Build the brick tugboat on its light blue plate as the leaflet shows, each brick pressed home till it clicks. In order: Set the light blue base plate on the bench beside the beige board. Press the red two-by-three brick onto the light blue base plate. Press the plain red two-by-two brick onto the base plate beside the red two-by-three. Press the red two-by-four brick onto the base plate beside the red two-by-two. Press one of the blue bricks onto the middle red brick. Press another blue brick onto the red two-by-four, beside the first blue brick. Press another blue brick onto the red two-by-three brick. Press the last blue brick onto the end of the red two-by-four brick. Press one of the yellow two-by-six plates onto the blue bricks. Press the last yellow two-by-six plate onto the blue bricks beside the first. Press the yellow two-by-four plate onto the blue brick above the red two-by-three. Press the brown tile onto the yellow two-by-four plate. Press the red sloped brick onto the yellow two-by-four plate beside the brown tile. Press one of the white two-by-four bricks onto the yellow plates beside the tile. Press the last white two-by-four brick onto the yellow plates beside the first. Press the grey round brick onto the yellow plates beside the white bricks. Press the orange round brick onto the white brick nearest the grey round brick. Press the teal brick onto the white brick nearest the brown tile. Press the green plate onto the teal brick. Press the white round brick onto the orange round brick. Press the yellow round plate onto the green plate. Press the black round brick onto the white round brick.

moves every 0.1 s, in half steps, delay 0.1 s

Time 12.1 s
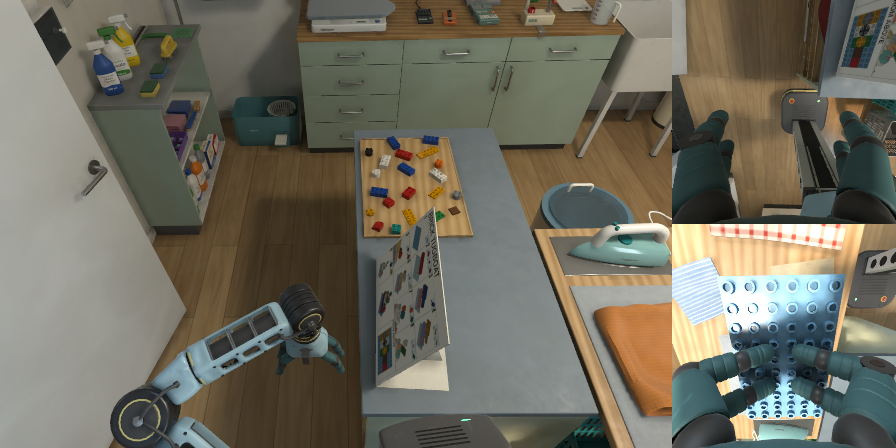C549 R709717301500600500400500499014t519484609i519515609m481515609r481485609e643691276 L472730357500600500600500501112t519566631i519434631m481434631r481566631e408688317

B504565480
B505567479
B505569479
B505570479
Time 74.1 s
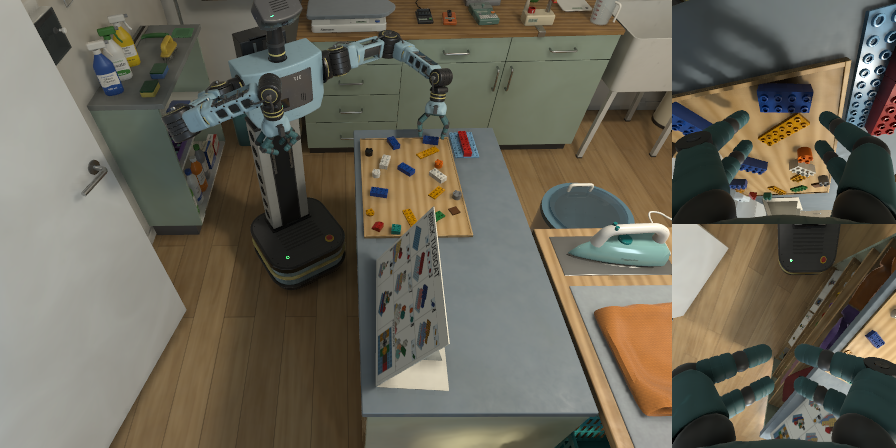C549 R446723528500600500586500551019t519482609i519517609m481517609r481483609e375697530 L585779620492594467597500477072t518544631i519456631m481456631r481544631e543723699

L499540503
L499538503
hold
L496512501
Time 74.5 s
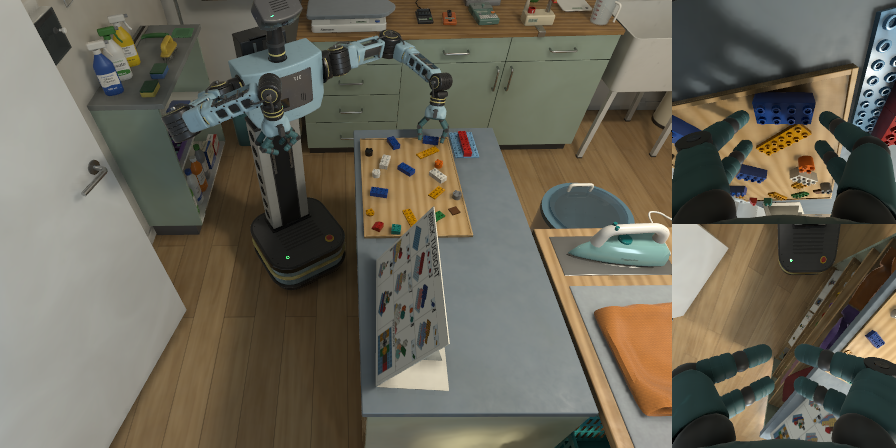C549 R446723528500600500586500551019t519482609i519517609m481517609r481483609e375697530 L586785620492594467597500476072t518544631i519456631m481456631r481544631e544723698

hold
L498500501
hold
hold
hold
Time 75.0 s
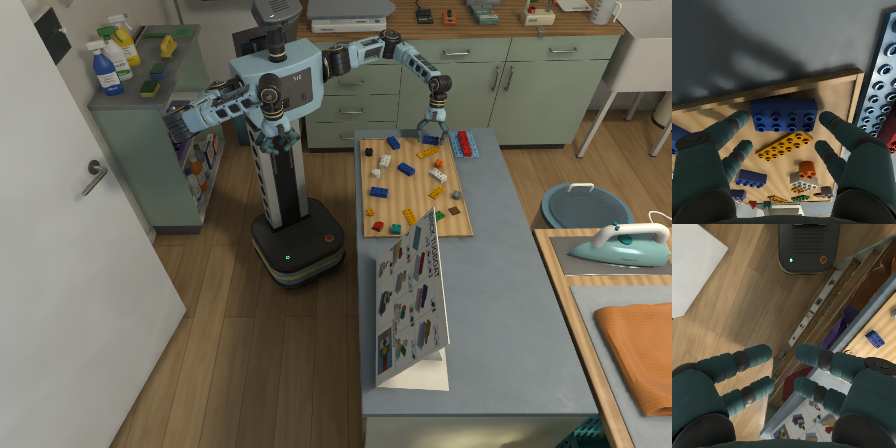C549 R446723528500600500586500551019t519482609i519517609m481517609r481483609e375697530 L586786620492594467597500476072t518544631i519456631m481456631r481544631e544723698

hold
Lt500488500i500513500m500513500r500488500
hold
Lt500488500i500512500m500513500r500488500
Lt500501500i500499500m500512500r500488500
Lt500491499i500515498m500512498r500488498
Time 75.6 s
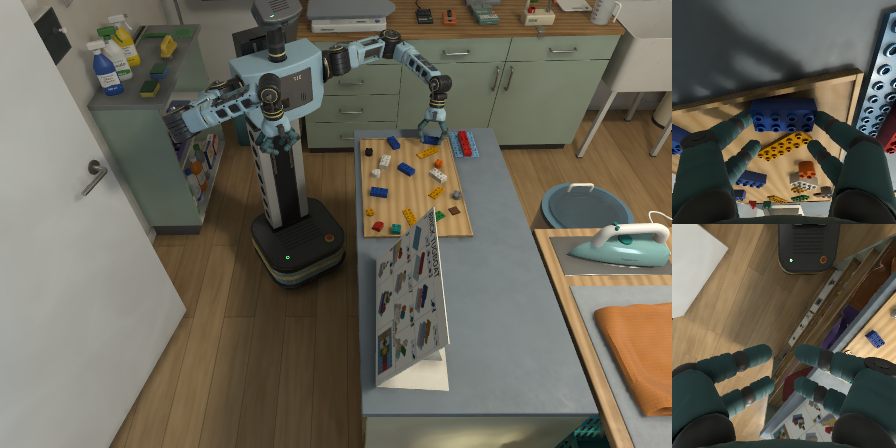C549 R446723528500600500586500551019t519482609i519517609m481517609r481483609e375697530 L586786620492594467597500476059t518537631i519461631m481468631r481533631e544723698

Lt500480496i500531493m500524493r500476493
Lt500471492i500543486m500532486r500468486
Lm500526488r500474488
L498488501t500469491i500546483m500518491r500482491
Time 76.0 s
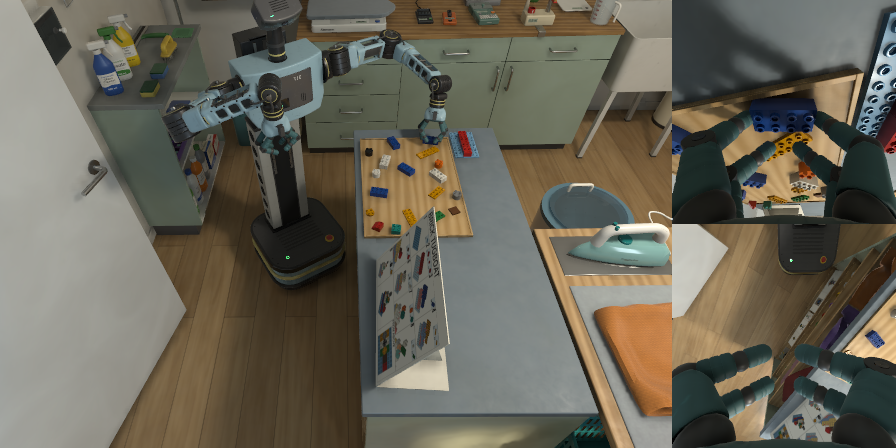C549 R446723528500600500586500551019t519482609i519517609m481517609r481483609e375697530 L586786620492594467597500476057t518535630i519462631m481494624r481507624e544723698

L498472501m500510495r500489495
L516454498497496499500
L547444495497490499500
L588446489500482500500
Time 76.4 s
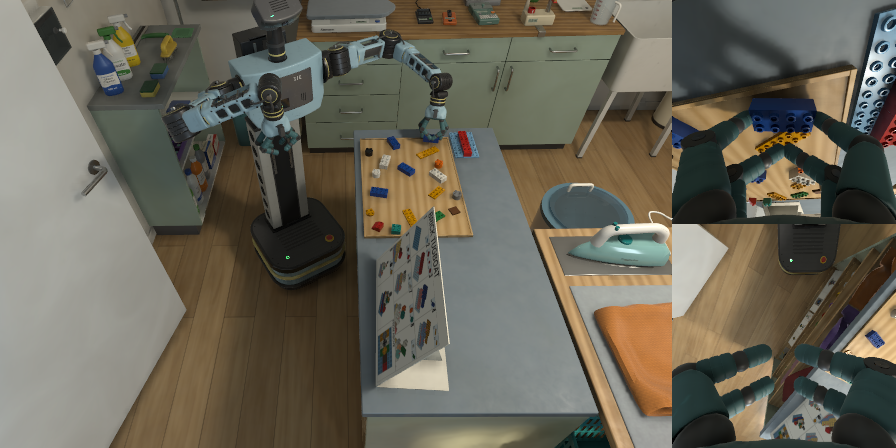C549 R446723528500600500586500551019t519482609i519517609m481517609r481483609e375697530 L587783620492594467597500477057t518535630i519462631m481495624r481506624e544723699

L623458486500474500500
L640472484500472500500
L638486485499472498500
L613498488499476498500
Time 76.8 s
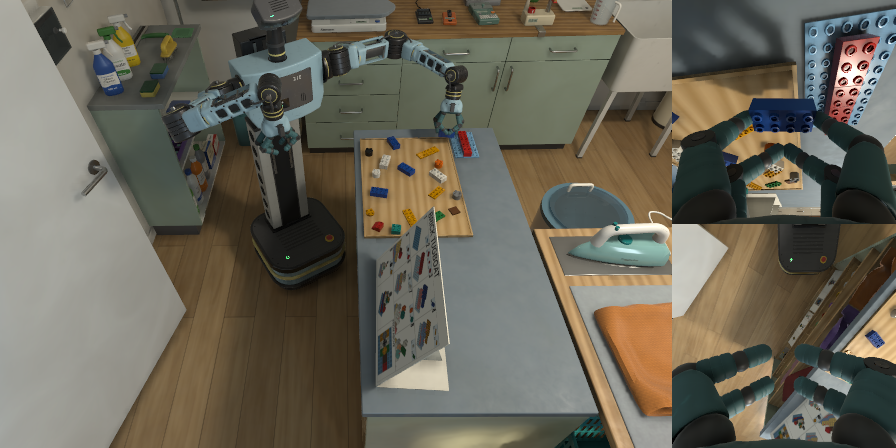C549 R446723528500600500586500551019t519482609i519517609m481517609r481483609e375697530 L607775618495594466599501490057t518535630i519462631m481494624r481506624e553718685

L579510493500482496500
L546514497
L522510500500494496500
hold
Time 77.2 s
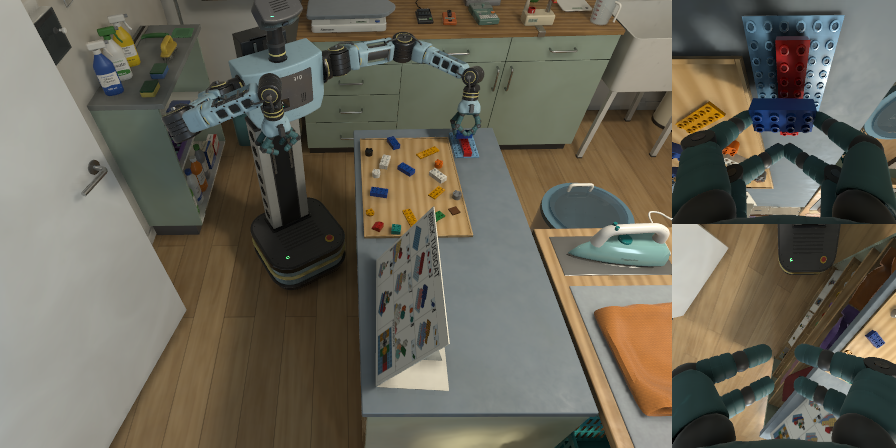C549 R446723528500600500586500551019t519482609i519517609m481517609r481483609e375697531 L620777616499594465600501499057t518535630i519462631m481494624r481506624e556716677

hold
hold
hold
L497510499503500501500
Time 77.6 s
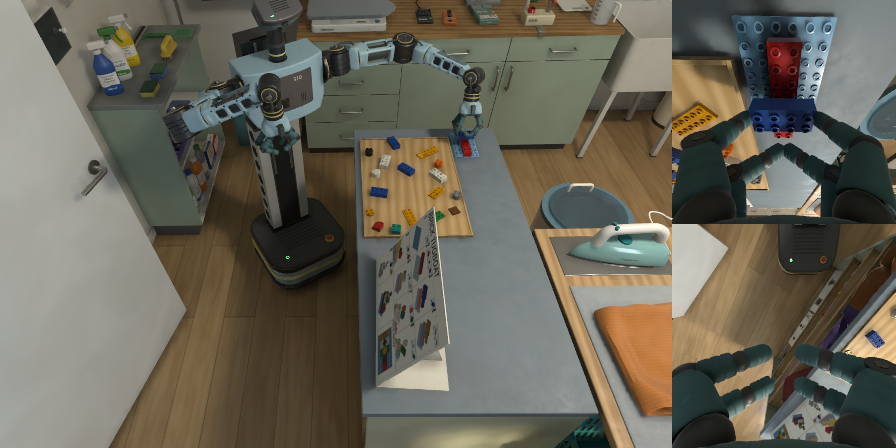C549 R446723528500600500586500551019t519482609i519517609m481517609r481483609e375697531 L620777616500594465600500500057t518535630i519462631m481494624r481506624e556716677

L499518498503502503500
L500522500
L498518501
L498516501
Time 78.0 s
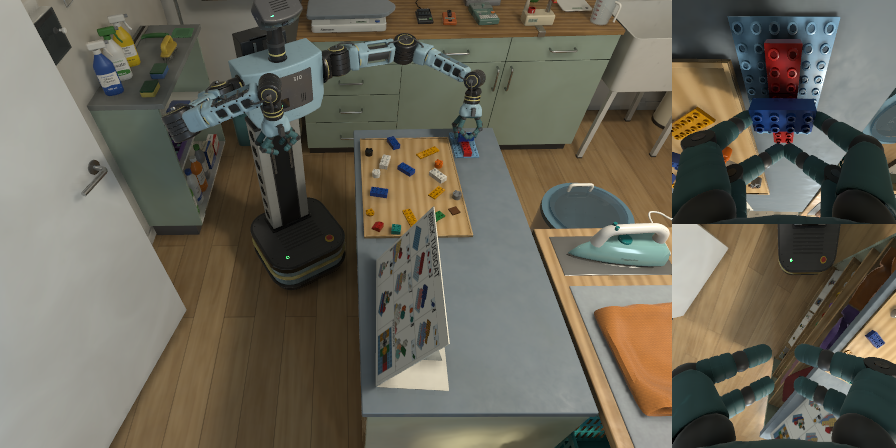C549 R446723528500600500586500551019t519482609i519517609m481517609r481483609e375697531 L621781616498594467600501499057t518535630i519462631m481494624r481506624e557716675

L496516501
L497520503
L498524501
L498520501
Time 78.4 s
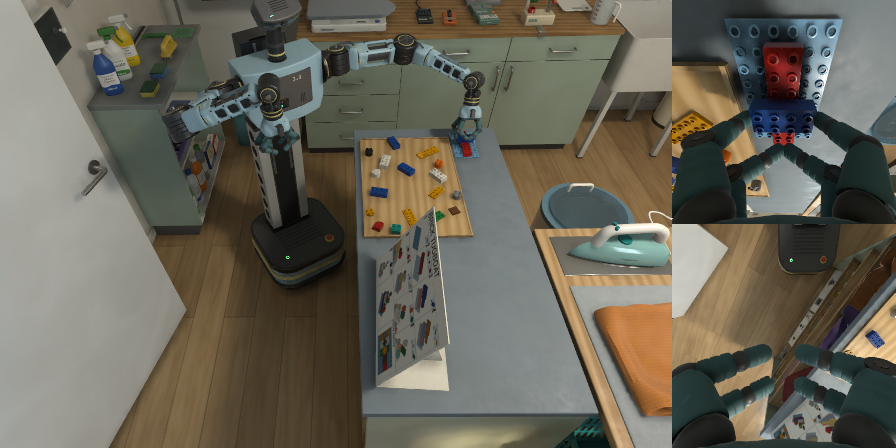C549 R445723528500600500586500551019t519482609i519517609m481517609r481483609e375697530 L621782616499594467600501499057t518535630i519462631m481494624r481506624e557717674

hold
L499512503
L499508503
L498504501
